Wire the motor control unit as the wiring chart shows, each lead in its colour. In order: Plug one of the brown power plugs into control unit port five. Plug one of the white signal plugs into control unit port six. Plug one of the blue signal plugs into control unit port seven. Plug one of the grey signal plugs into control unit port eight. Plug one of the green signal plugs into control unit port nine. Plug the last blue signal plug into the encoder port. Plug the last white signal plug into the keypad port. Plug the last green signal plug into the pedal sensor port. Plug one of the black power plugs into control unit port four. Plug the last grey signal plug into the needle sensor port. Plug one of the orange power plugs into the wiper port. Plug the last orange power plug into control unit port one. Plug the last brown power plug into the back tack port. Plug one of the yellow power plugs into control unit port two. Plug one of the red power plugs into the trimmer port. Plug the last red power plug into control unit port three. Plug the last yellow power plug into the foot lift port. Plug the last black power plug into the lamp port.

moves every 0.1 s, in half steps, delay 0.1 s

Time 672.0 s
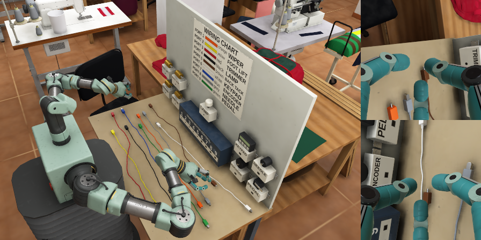C542 R538786462577563500437577500024t500486646i520511647m480511647e508754393 L427787628538563567531423555024t500513646i520489647m480489647e335748596

R503502506500528503500e516468547 L518514457487480496500
R503502508499536504500e520444564 L525518447484474496500
R496504510500542503500e520420578 L532522442484470496500
R489506512500544503500 L539522443487466499500
R481508512499544501500 L545524449489464503500
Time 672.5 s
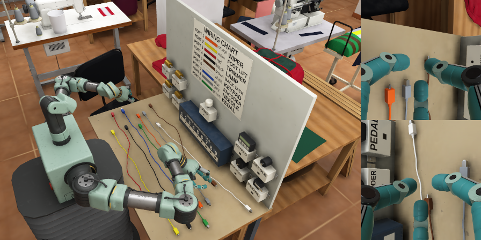C542 R538788463574565484436576513024t500486646i520511647m480511647e510746403 L432790620529569566519428567024t500513646i520489647m480489647e345754598

R476508514497544500500e501410602 L549522453493464507500
R471510517499544499500e494420609 L552520458495464509500
R468512517497546497500e490434605 L552520458499464510500
R465514517499546499500 L549520458502464507500e629474494
R465516514499546499500 L545520454505464507500e626452491
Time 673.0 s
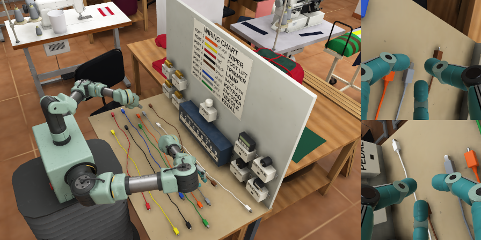C542 R533790466565564460444577532024t500486646i520511647m480511647e511729423 L441796611508573568505432573024t500513646i520489647m480489647e370760599

R465520514500544497500 L538518450507464507500e620430488
R468524511500544497500 L529516448510464507500e620424480
R471530508500544497500 L521516445513464504500e618424470
R473540502501544499500 L512518446514466502500e616428460
R480552492501542499500 L508524453516468501500e604446458
